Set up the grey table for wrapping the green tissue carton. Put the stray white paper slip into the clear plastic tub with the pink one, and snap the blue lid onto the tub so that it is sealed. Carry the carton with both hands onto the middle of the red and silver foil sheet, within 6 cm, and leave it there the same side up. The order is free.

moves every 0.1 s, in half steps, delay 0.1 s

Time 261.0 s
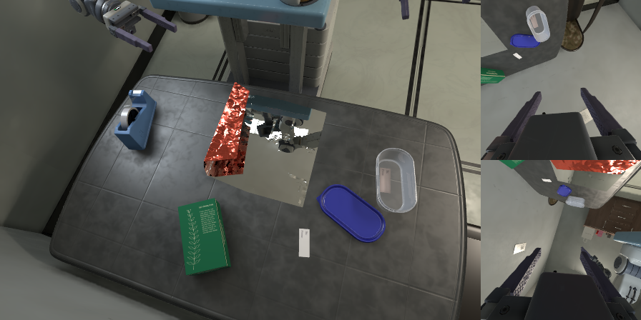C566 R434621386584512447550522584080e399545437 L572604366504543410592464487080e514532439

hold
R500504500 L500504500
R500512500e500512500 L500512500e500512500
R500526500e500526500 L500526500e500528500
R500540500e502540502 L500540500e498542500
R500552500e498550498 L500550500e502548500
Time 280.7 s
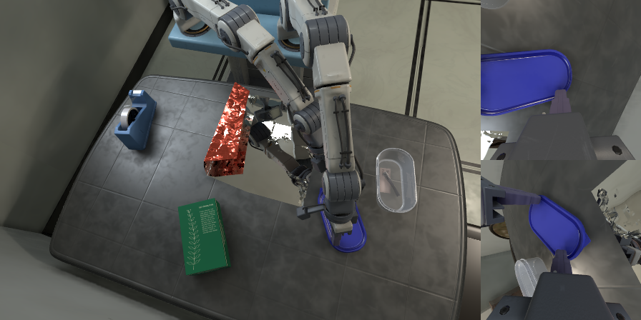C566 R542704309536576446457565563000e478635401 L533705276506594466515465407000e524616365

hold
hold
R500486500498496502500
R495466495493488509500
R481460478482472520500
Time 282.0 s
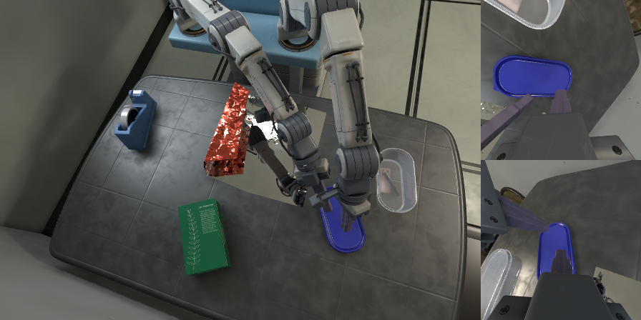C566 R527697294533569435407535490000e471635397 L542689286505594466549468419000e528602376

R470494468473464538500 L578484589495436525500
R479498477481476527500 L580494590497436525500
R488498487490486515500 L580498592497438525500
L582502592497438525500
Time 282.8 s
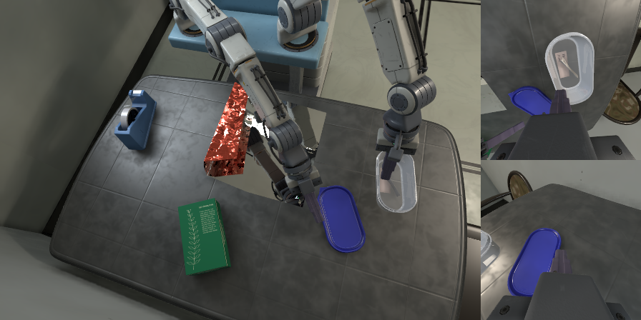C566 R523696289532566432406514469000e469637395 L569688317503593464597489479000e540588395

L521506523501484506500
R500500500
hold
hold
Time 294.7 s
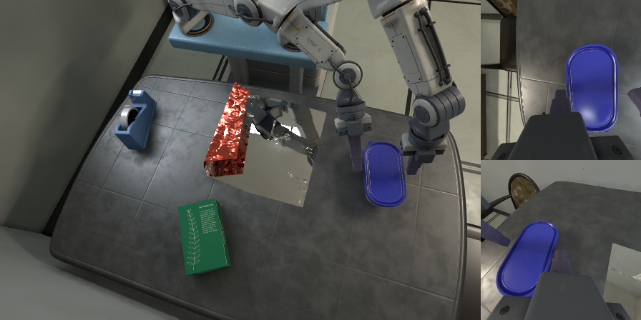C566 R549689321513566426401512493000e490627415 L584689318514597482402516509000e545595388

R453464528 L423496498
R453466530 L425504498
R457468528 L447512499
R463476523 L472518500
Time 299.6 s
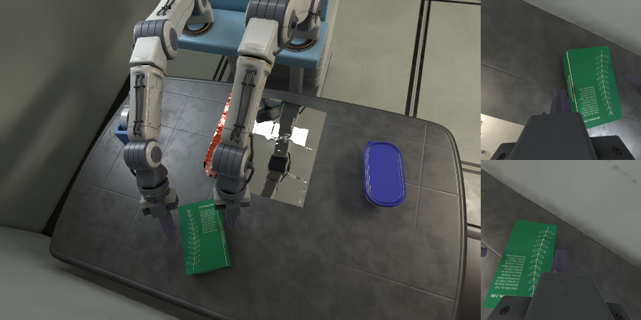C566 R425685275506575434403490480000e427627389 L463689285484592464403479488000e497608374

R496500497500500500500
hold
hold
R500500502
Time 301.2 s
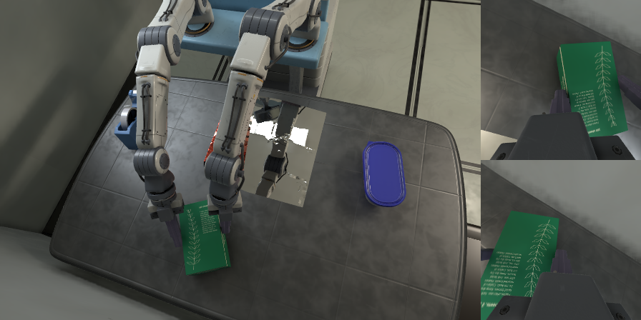C566 R428693275505575434403489480000e428629388 L459697284485592463403479487000e494613372

hold
R506500501 L494500499
R508500501 L492500499
R510500503
R510498503 L490498499
R510490503 L490490499
R508480503 L492476499
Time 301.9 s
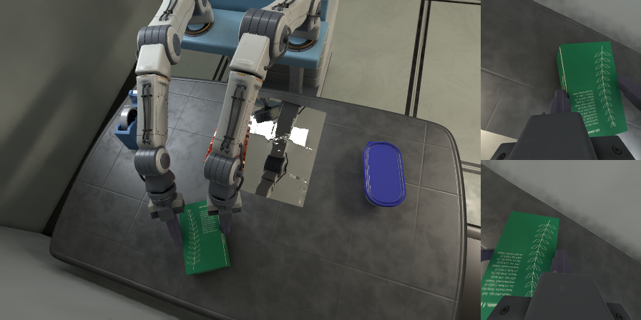C566 R428693275505575434403489480000e428629388 L459697284486592463403480487000e494613372

R511456505 L494450503
R513438510 L497428506
R516434516 L498426512
R519444520 L500438516
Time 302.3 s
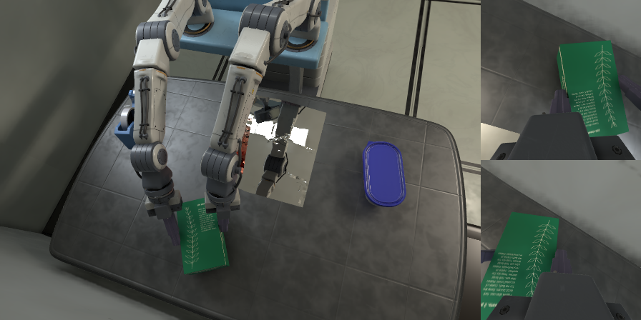C566 R428684276505575434403489480000e429623391 L459689285486592463403480487000e494609374

R518464518 L498458512
R516480512 L497472508
hold
hold
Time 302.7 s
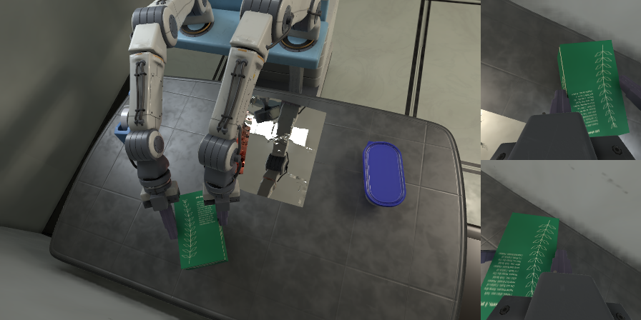C566 R430678278505575433403489480000e429619393 L460683287486592463403480487000e495606376

hold
R521482536502506498500 L505472526498508502500
R535462570502512498500 L521452552498514502500
R549452601502518498500 L534442576498520500500
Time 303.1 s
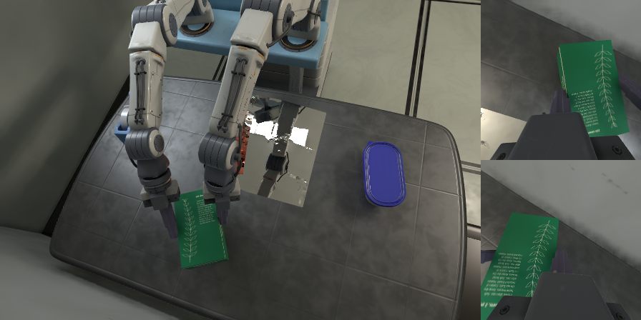C566 R430677279504575434402489481000e430616394 L461682288486592464403480488000e496604378

R553468610502520498500 L537456584498522500500
R553488616501520496500 L540474590498522500500
R556494618501520496500 L542484591498522502500
R556502618501520496500 L542492591498524502500
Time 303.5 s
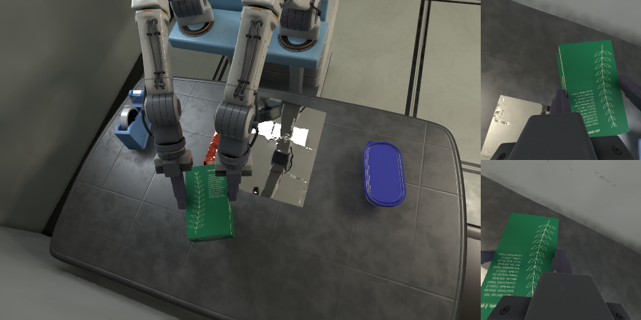C566 R437670297497574433401490494000e435597409 L469674303483592465402482500000e503591390

R556502618501520496500 L540492592498524500500
R556504618501520496500 L540492592498524500500
R558502620501522496500 L540494592500524500500
R560502617501522496500 L540494592500524500500
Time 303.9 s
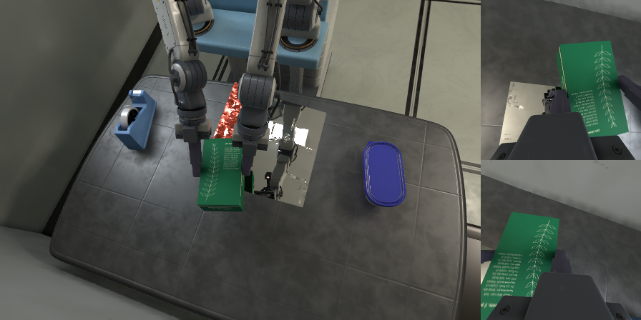C566 R445670318489574434401492507000e440586423 L478674319479592467402483513000e509582403

R557502616501520496500 L538494594500524500500
R559504615501520496500 L538496594500522502500
R559506613501520496500 L538498594500522502500
R556516608499518496500 L538510588500522502500
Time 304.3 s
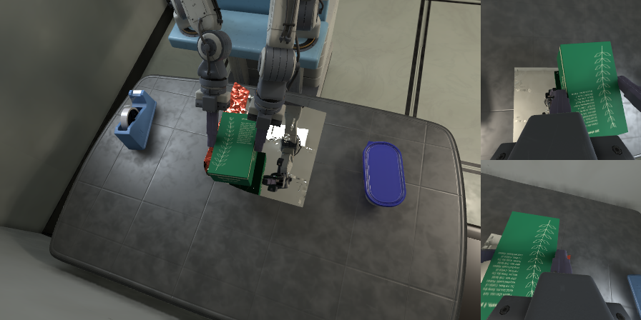C566 R456671342480575437403493523000e445580438 L487673337476592471405484528000e516576419

R551530598499516496500 L531524581500520500500
R542550577499512496500 L522546564502516500500
R533564554501508496500 L516562548502512502500
R527574537501506496500 L508572533502510502500
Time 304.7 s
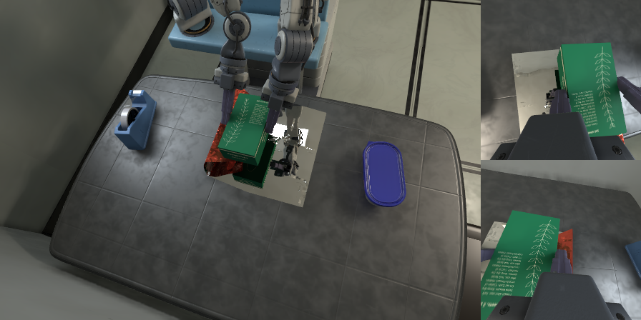C566 R462675357474575439406494533000e448579442 L493677349474593472409486538000e518574425

R521574525 L506572528
R516562516500500498500 L501560520
R515546508 L500548512502502502500
R512532502 L497534506
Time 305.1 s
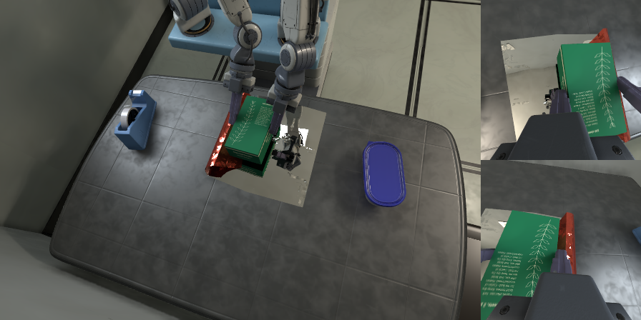C566 R465688363472575441407494537000e455583437 L495690354473593474410486541000e518576419

R510524499 L497524504
L495514505
R510506497
R508506499500498498500
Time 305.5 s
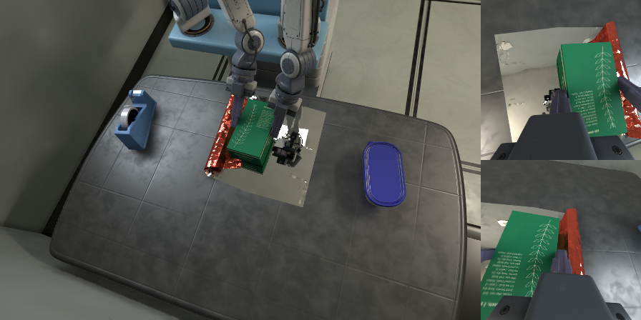C566 R465693363472575440407495537000e457584434 L496695354473593474410486542000e517577414

hold
hold
R500504502 L502498502
R491500505 L510494497
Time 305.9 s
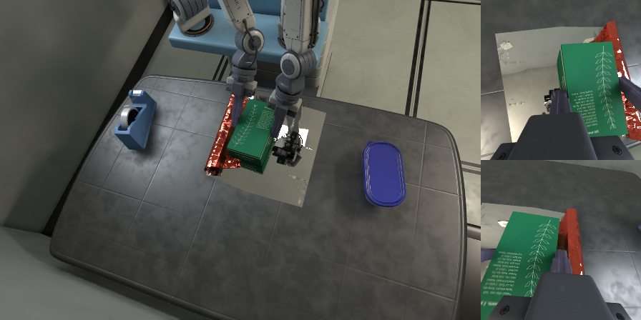C566 R465693364472575440407495537000e457584434 L496696354474593474410486542000e517577414

R481478507 L517474494
R475450509 L523448489
R475426509 L525424491
R475414509 L527414490
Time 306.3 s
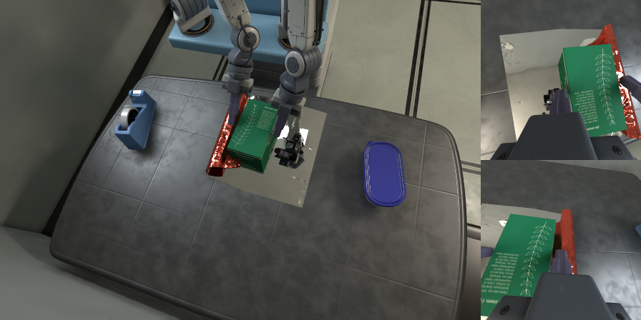C566 R462690365473575440407496536000e454582437 L498691353472593475411485542000e518576417

R469408512 L531408490
R467408512 L533408488
R467418512 L533418488
R473432510 L529432490
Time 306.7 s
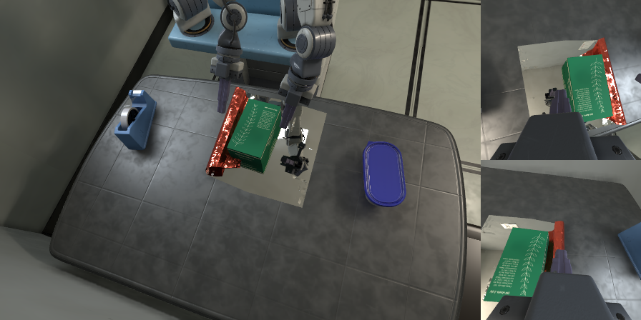C566 R457674367473575440407496536000e443576450 L504675351472593475411485542000e520574428

R481454507 L519456493
R490474503 L510476497
L504492498
R498496500
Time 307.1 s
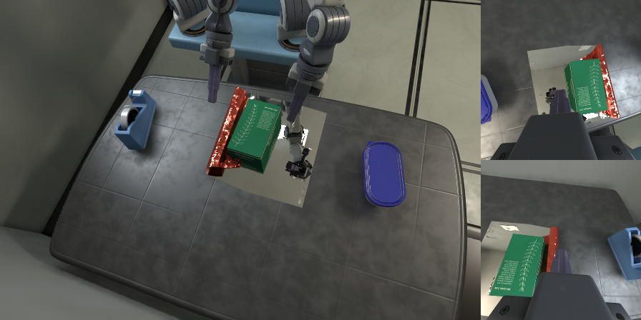C566 R453664368473575440407495536000e438574457 L508666350472593475411485542000e520574432

hold
hold
hold
R500490500500500500540 L498488500500500500540
R500478500500500500540 L500476500500500500540
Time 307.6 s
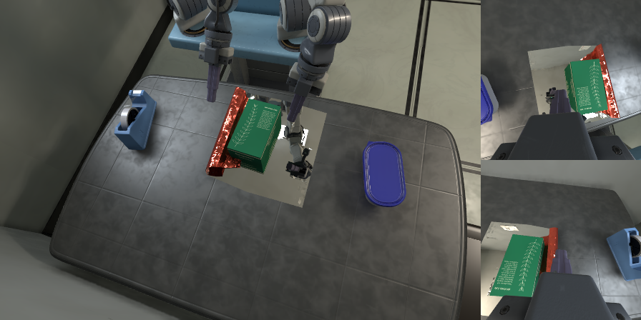C566 R453663368473575440407495536000e437574457 L508665350472593475411485542000e520574431

R500470500500500500540 L500468500500500500540
R500472500500500500540 L500472502500500500540
R500478500500500500540 L500478500
R500486500 L500486500
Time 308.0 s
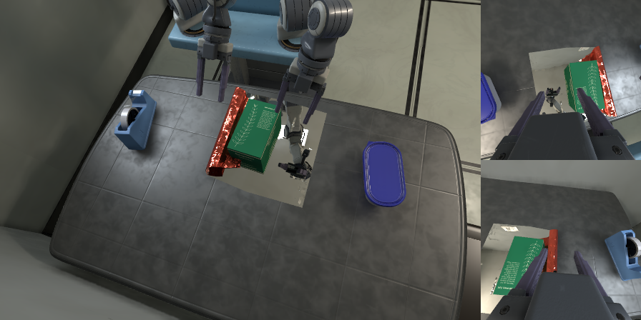C566 R453659368473575440407495536069e436574460 L508661350472593475411485542079e520574434

R500492500
hold
hold
hold
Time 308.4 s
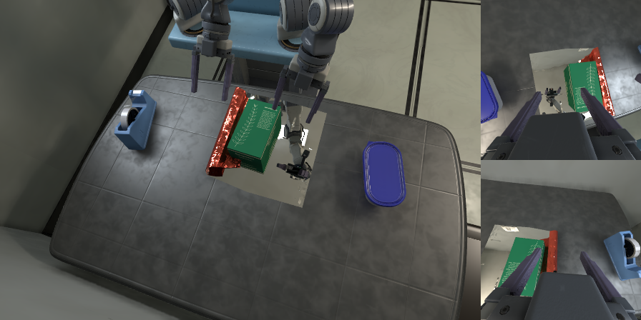C566 R453657368473575440407495536080e435574460 L508659350472593475411485542080e520574434

hold
hold
hold
hold
